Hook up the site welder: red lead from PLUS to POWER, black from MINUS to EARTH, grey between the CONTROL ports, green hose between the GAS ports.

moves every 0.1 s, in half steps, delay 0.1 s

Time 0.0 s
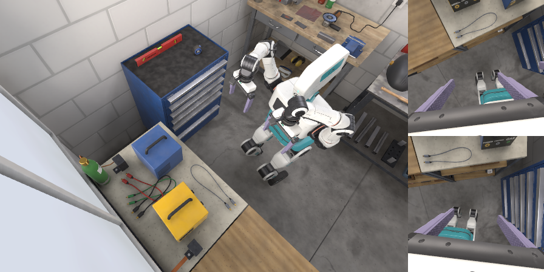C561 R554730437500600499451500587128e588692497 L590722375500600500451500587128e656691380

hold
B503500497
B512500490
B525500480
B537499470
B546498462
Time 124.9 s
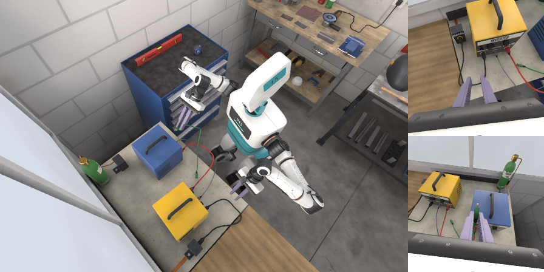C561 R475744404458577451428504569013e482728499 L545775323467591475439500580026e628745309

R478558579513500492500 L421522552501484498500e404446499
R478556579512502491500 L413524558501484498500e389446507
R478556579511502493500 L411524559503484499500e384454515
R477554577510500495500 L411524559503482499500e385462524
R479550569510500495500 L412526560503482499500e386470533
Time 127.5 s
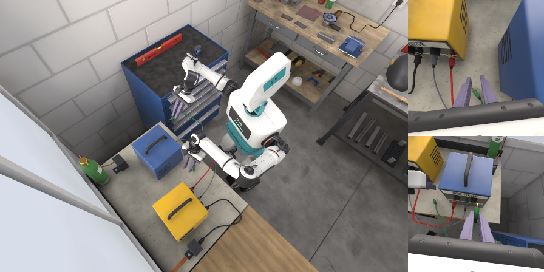C561 R466766434465586464429500570013e485743524 L486802366478593470419500559026e556734335

hold
hold
hold
hold
hold
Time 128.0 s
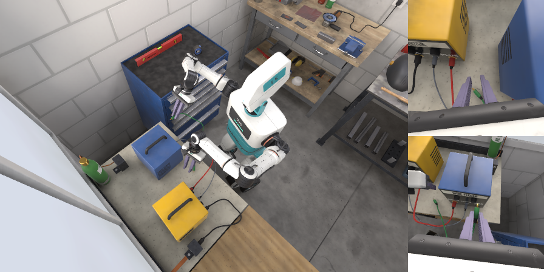C561 R466766434465586464429500570013e485743524 L486802366478593470419500559026e556734335

hold
hold
hold
L507510509507484498500
L517522517512468496500
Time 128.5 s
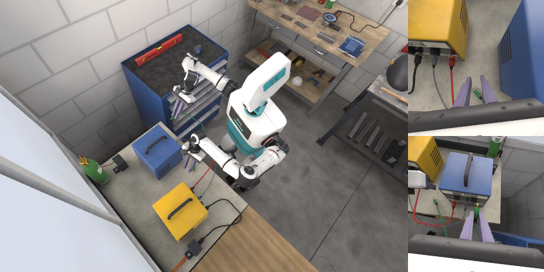C561 R466766434465586464429500570013e485743524 L486802366478593470419500559026e556734335

L523532525517456493500
L526536528519448494500
L527538531522446493500
L525540530522448493500e494520498
L523546525515460495500
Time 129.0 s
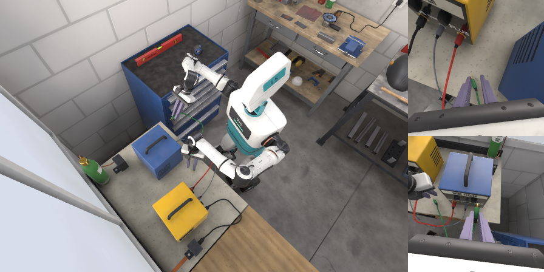C561 R466766434465586464429500570013e485743524 L492810373494598480402498521026e552739336

L517552519510476497500
L509548510
L503538499502498501474
L501520498
L501506498500500500500
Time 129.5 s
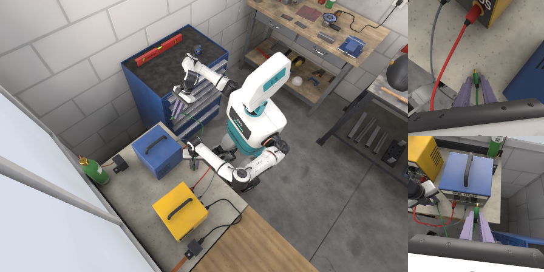C561 R466766434465586464429500570013e485743524 L496823377500599487400500500026e551746335

hold
hold
hold
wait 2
R502492501 L506476500
R504484499500502500500 L513448500
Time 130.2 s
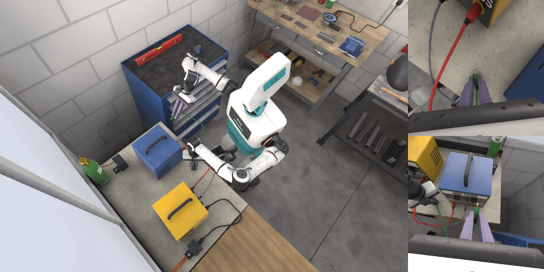C561 R466766434465587464429500570013e485743524 L496823376500599487400500500013e552745335

R508480501499504502500 L517422500
R508480501499506502500 L522406497498502499500
R506482500 L520396497490516503500
R504482501500504500500 L517396495482530504500
R506482502499504502500 L512394496477538504500
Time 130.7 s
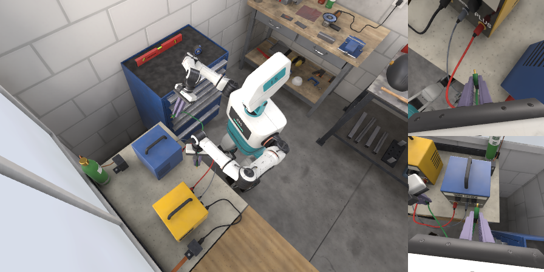C561 R467762434463586465431500572013e485741523 L501802376497599485400498505013e556735334

R506482500497504501500 L508392496476540506500e524434521
R506482500 L508392496478540509500e537420526
R506482500500504500500 L510394497478538509500e544422526
R506482500499504502500 L510396497478538507500e549426528
R504482499499504502500 L507402498479536505500e546440525
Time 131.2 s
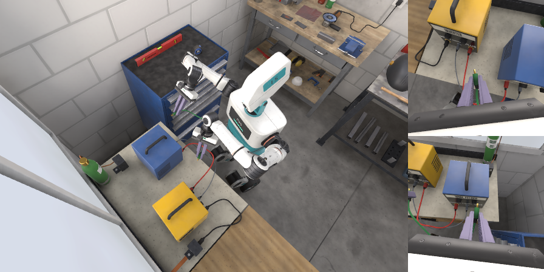C561 R469756434461585466434500575013e485737521 L504769375479592466411497545013e568712341

R506484502499504502500 L504420499483528505500e541454521
R506486502500504500500 L504444499488520504500e534464517
R504490501500502500500 L503470499493510502500e522480510
hold
hold
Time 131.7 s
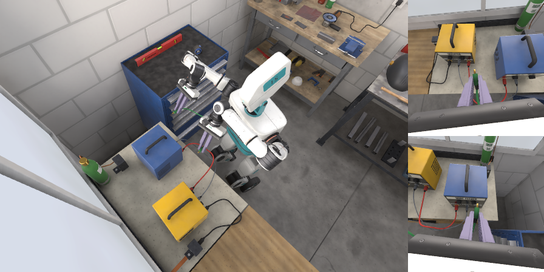C561 R470753435459585466436500577013e485735520 L505753375469587461422500562013e575704345

hold
hold
hold
B500500495
B499500484
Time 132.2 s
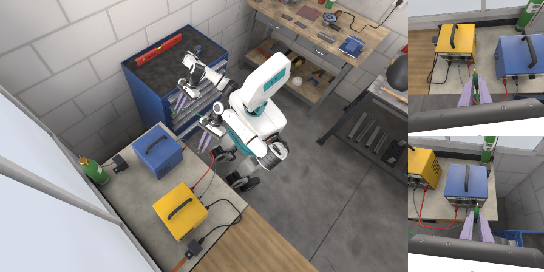C561 R470753435459585466436500577013e485736520 L505753375469587461422500562013e575704345

R500500500 B497500471
R499500502 B496500460
B496500450
R499500502 L499500502 B496500442
B495501434
